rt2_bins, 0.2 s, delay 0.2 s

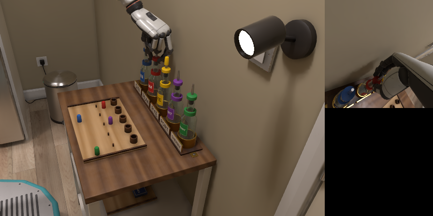R 792 27 213, 3 0 -100, 67 -74 2, 22, tips 20 42 176, 37 85 178, 11 86 177, -14 61 79, -31 59 72. Base. Camera 364 -945 690, 36 75 -56, 91 -40 5

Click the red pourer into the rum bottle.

0 128 128 128 129 128 128 242 128 128 128 128 128 128 128 128 128 128 128 128 128 128 128 128 128 128
